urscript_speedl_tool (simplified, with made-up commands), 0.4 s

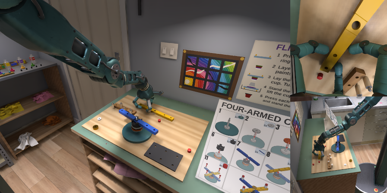R -3 536 772, 0 100 0, -63 0 -78, 44, tips 0 -30 136, 27 15 136, -26 15 136. Base. Camera 547, -1 50 87, 100 1 0

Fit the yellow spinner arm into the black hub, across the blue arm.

speedl(in_tool([0.000, -0.001, 0.003, -0.01, 0.01, -0.01]), a=5)
rq_move(178)
set_thumb([0.000, 0.000, 0.000])
set_index([0.000, 0.000, 0.000])
set_middle([0.000, 0.000, 0.000])
set_base([0.000, 0.000, 0.000])
